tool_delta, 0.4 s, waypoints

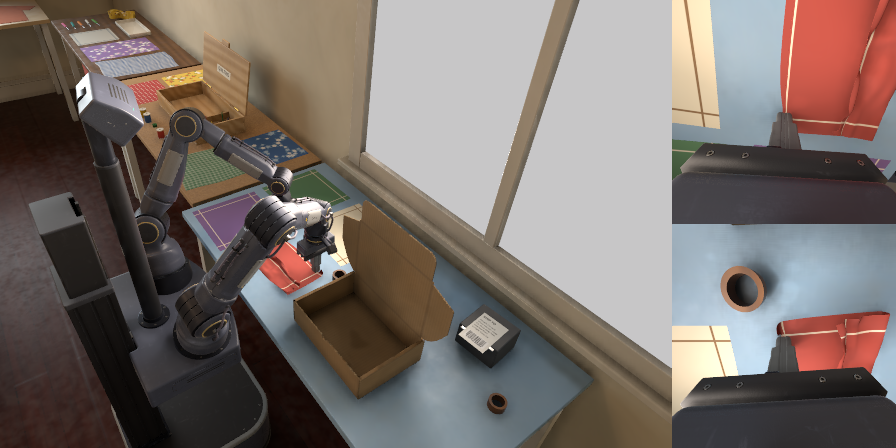R -28 1057 1082, 0 100 0, -79 0 -62, 0. L -142 1057 1227, 0 100 0, -79 0 -61, 0. Base. Camera 1070, 2 63 78, 100 -3 0

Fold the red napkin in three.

R500501498500500500500 L500501498500500500500 B500500500
